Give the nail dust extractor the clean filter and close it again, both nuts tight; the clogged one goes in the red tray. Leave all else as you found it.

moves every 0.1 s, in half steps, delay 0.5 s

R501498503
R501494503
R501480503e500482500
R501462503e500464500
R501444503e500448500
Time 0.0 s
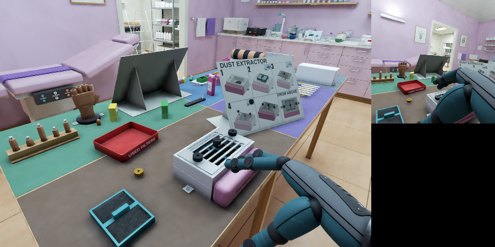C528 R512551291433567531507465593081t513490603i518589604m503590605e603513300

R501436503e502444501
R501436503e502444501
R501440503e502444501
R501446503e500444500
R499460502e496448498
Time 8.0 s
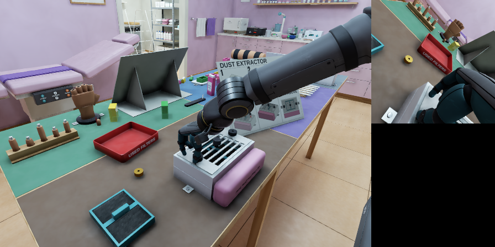C528 R501587362500600500433500574019t519516605i513559605m505537562e586503319

R466500453t501500500
R452500459
R438500485t501499500i502492499
R441500526i503487499
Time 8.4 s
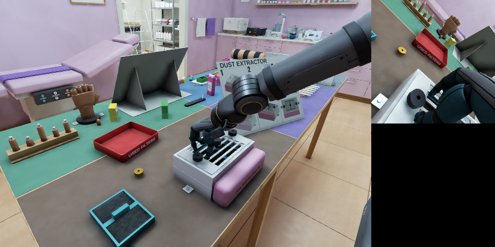C528 R511587363500600500433500574019t512517604i513561605m505537562e592499317

R469498554
R507500556i500499500
R536498548i499502500
R551498545i499502501
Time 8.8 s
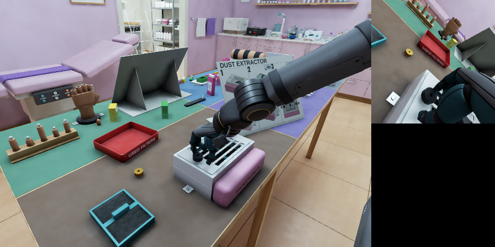C528 R506587356500600500433500575022t512518604i512569606m505537562e589500315

R561498516t491505500
R564500482
R531500449t494509499
R497500446t499502500
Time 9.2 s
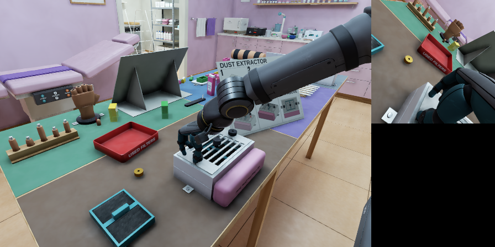C528 R501587362500600500433500574020t518515605i513559605m505537562e586503319

R466500453t501500500
R452500459
R439500486i502492499
R440500525i503487499
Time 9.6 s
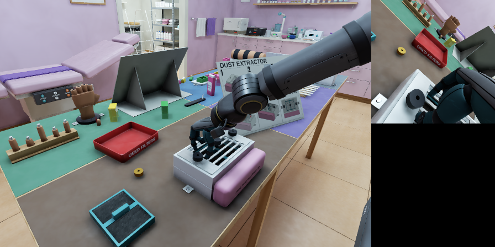C528 R511587363500600500433500574019t512517605i513561606m505537562e592499317

R469498554i501494499
R505500555i500499500
R537498549i499501500
R551498545i500502500
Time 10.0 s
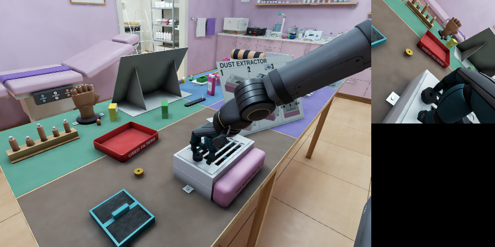C528 R506587356500600500433500575022t512519605i511569606m505537562e589500315

R563498517t491504499i500501500
R567500484t490509499
R549500463t493509498
Rt499502500
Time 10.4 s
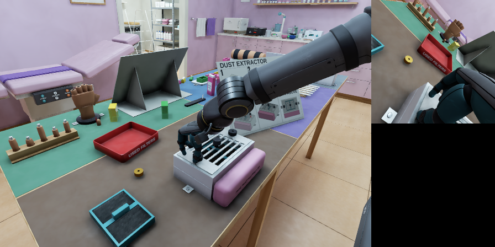C528 R501587362500600500433500574019t518516605i513559605m505537562e586503319

hold
hold
Rt501499500
hold
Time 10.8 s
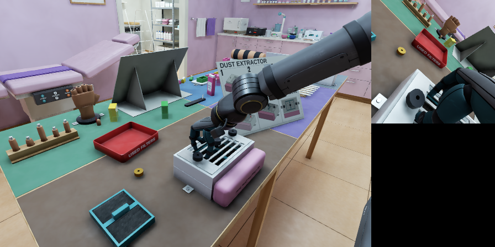C528 R511587363500600500433500574019t513517604i513560605m505537562e593499317

R492500494
R475500483
R460502468
R452500459e476512499
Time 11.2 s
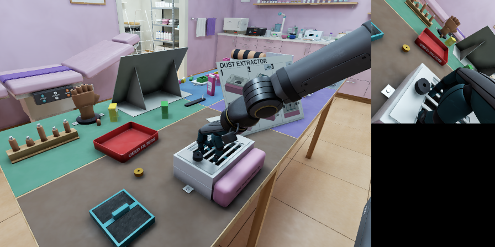C528 R513587361500600500433500574018t512518604i513560605m505537562e594498316

R442500469
R435500504i502489500
R455500542i502489499
R489500555i500497500
R525500551i500501500
